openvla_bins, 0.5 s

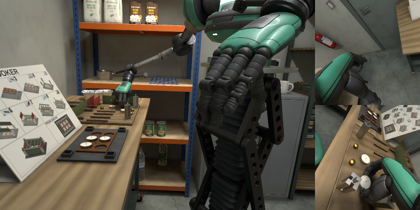R -183 3 1228, -4 97 24, -32 22 -92, 32, tips 15 22 124, 24 70 125, 6 69 125, -10 40 61, -21 40 55. L 112 6 314, -3 97 23, 88 -9 47, 96, tips 15 12 123, 21 -106 124, 4 -106 125, -13 -107 122, -28 -104 102. Base. Camera 1191, 3 -97 -24

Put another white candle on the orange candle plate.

130 92 108 128 128 128 45 127 129 128 128 127 128 128 127 128 128 129 126 128 129 126 128 128 128 128 128 128 255 128 128 128 128 128 128 128 128 128 128 128 128 128 128 128 128 128 128
